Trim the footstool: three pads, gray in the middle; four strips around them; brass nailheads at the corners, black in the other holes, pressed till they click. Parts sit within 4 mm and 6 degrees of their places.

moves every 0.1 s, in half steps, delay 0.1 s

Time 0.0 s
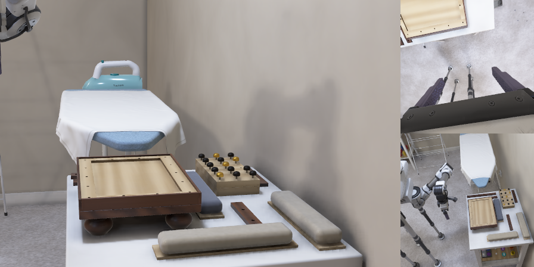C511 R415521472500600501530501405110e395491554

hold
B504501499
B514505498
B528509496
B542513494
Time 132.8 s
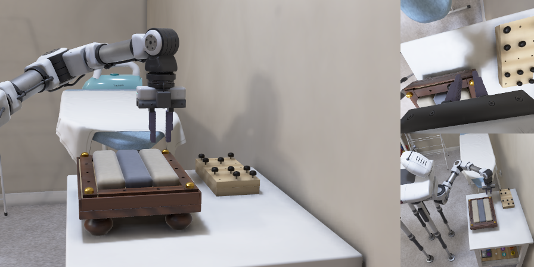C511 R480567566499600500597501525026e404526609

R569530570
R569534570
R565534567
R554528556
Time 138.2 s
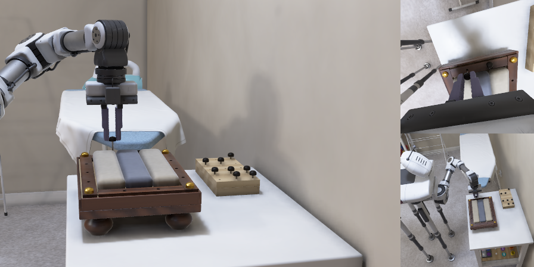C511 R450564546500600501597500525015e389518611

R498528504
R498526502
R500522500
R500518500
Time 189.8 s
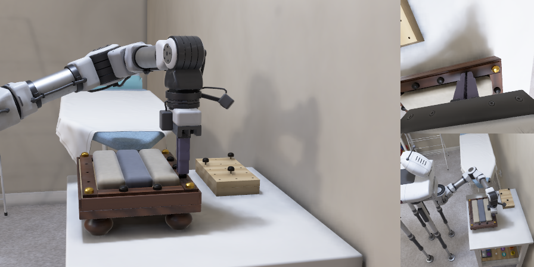C511 R493569507500600500525500403003e443522580

R503462508500500500523
R515476528
R527494551
R538508575
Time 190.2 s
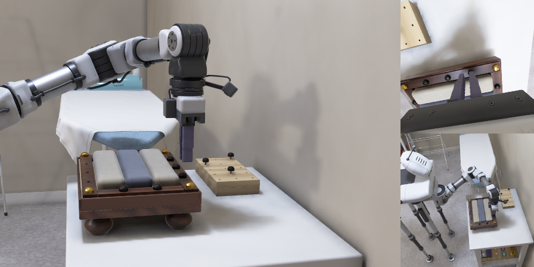C511 R496564513500600500525500403026e441521582

R547516590
R552524598
R552528598
R550532598
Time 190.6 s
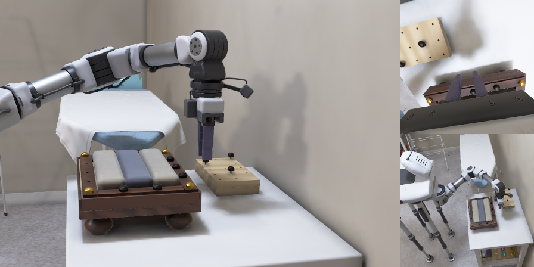C511 R506568533499600500525500403026e437526588

R550534598
R550534596
R547532588
R535526566
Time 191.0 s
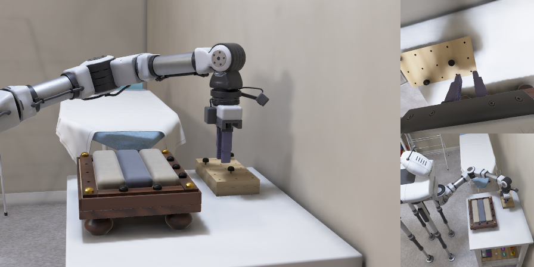C511 R516575553499600500525500403026e437531591

R522520543
R510512519
hold
hold
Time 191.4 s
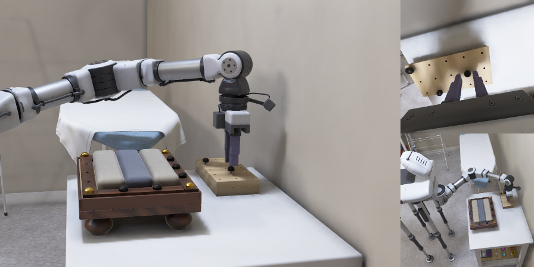C511 R519578559499600500525500403026e437533591

hold
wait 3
R500508500
R500516500
R500518500
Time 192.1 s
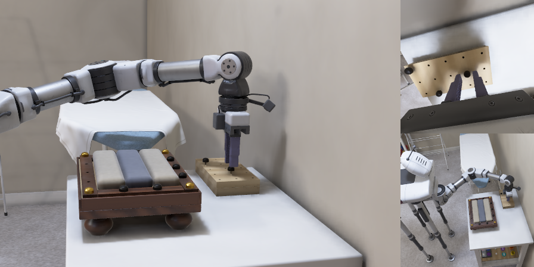C511 R519579559500600500525500403026e437533591

R500512500
hold
hold
R500500502500500500474
hold
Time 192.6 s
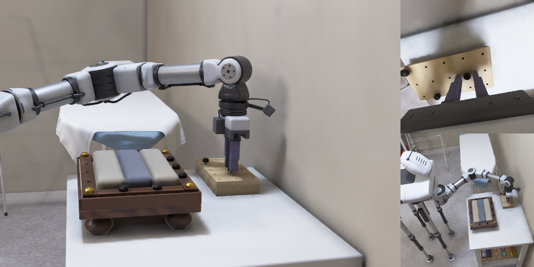C511 R519581559500600500525500403026e437534591

R500500500
hold
hold
hold
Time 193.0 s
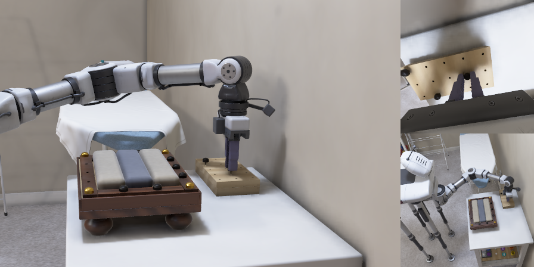C511 R519581559500600500525500403015e437534591

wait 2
R500482500
R498462500
R488450495
R473452489
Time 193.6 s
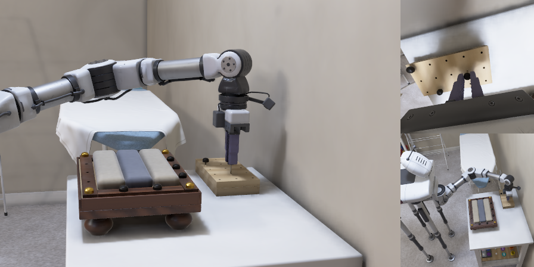C511 R518574558500600500525500403015e436531591

R448454480
R425458472
R409460464
R402462461
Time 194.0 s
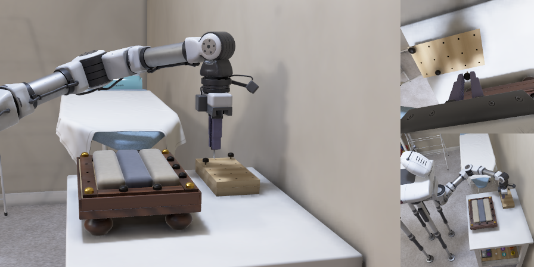C511 R504565553500600500525500403015e428526596

R398464461
R398468461
R398472461e447474520
R398474461
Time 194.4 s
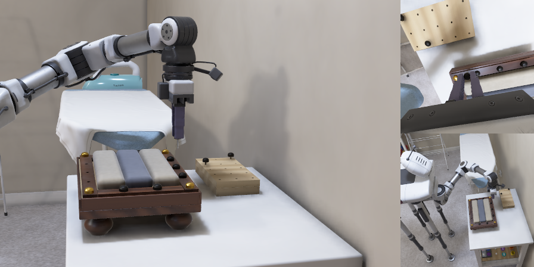C511 R482559544500600501525501403015e417520602

R398478459
R398484459
R400492461
R400498461500500500500
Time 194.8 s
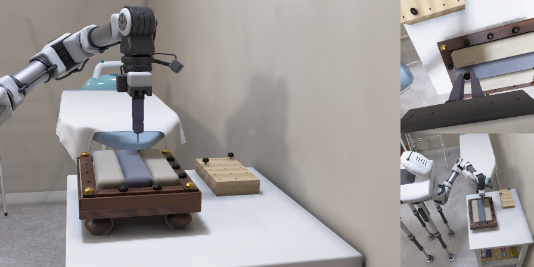C511 R461555536500600501525501403015e407517605

R402508461e465490510
R409516464e469492509
R431526472e479500508
R456532481498500502500
